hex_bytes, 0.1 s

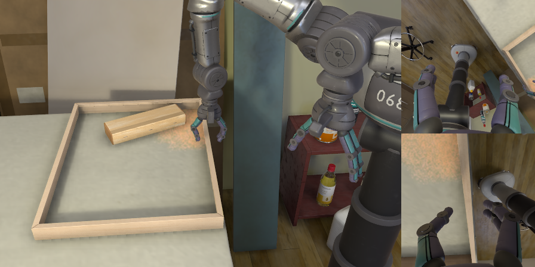R 22 568 807, 0 100 0, 100 0 8, 42, tips 0 -27 96, 8 26 97, -8 26 97. L 177 352 448, 0 100 0, -75 0 66, 83, tips 0 50 96, 8 -49 97, -8 -49 97. Camera 630, 0 57 82, 100 0 0

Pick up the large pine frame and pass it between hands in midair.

80D80D8A080080080087A8008207FE8007E38008007E3800800800800800800800000800800800800800800800800800
